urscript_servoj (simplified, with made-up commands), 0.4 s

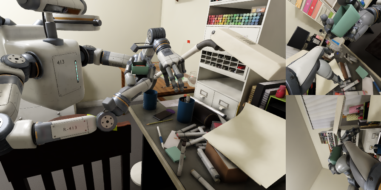R joints 59 44 -70 95 41 43 161, 464 -31 1142, -32 56 76, 86 50 0, 24, tips 13 25 123, 24 65 125, 7 63 122, -10 43 56, -22 42 51. L joints 78 25 -44 86 65 -78 -12, 565 44 1046, 34 -3 -94, -54 81 -22, 96, tips 15 12 123, 24 -106 124, 6 -106 125, -10 -40 66, -21 -39 60. Torso joints 491. Camera 692 -516 1247, -37 84 -39, 91 41 3
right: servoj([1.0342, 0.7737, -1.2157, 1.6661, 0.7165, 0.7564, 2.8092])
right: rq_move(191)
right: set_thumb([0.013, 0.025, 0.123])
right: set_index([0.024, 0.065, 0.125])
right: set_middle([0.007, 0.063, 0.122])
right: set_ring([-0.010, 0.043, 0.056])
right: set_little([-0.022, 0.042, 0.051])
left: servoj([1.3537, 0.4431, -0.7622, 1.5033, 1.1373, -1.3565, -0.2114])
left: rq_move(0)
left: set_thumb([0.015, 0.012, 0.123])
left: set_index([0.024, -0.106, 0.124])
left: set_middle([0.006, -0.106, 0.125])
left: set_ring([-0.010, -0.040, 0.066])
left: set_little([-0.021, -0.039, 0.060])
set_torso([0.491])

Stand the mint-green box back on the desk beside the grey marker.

right: servoj([1.0345, 0.7738, -1.2152, 1.6669, 0.7167, 0.7552, 2.8091])
right: rq_move(230)
right: set_thumb([0.013, 0.051, 0.115])
right: set_index([0.022, 0.059, 0.123])
right: set_middle([0.005, 0.051, 0.117])
right: set_ring([-0.011, 0.043, 0.056])
right: set_little([-0.021, 0.041, 0.051])
left: servoj([1.7049, 0.2571, -0.7658, 1.2289, 1.3052, -1.6525, -0.2252])
left: set_ring([-0.010, -0.040, 0.065])
